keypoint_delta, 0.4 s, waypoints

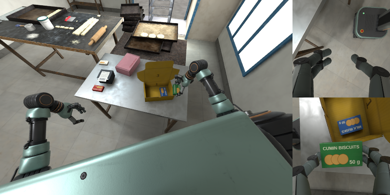R 236 608 429, -23 97 3, 13 0 99, 86, tips 0 -51 146, 12 52 147, -12 52 147. L -416 604 217, 22 97 6, 27 0 -96, 44, tips 0 31 146, 12 -30 147, -12 -30 147. Base. Camera 736, 0 86 51, 100 0 0

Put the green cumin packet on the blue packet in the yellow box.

R417523552523501503480501474t500511500i500492501m500490500 L499501500501499496499499504t500500500i500500500m500500500 B500500500
